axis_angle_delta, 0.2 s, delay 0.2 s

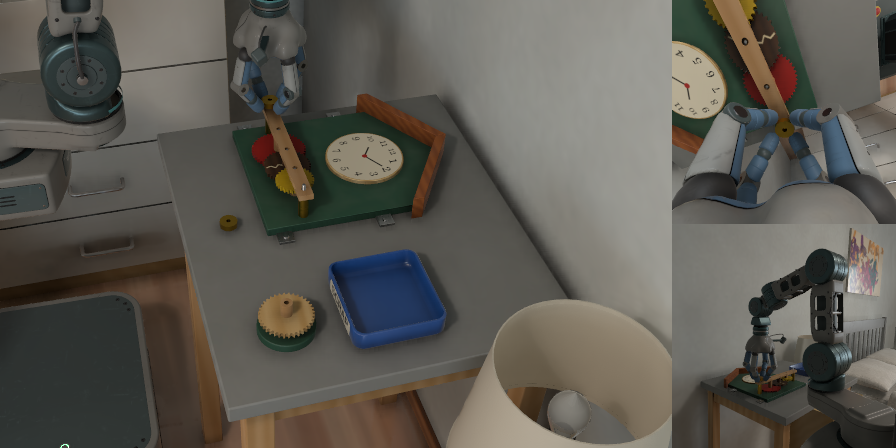R 503 -41 71, 0 0 -100, -41 91 0, 28, tips 0 -24 157, 24 0 157, 0 23 158, -23 0 157. Base. Camera 256 -1266 937, 21 71 -67, 97 -25 4

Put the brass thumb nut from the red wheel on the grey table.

position: -0.1 0.0 0.0; rotation: 0.00 0.00 -1.00 48.4; gripper: 3.2; thumb: 0.0 -0.1 0.0; index: 0.2 0.0 0.0; middle: 0.0 0.3 0.0; ring: -0.3 0.0 0.0
base: 0.0 0.0 0.0
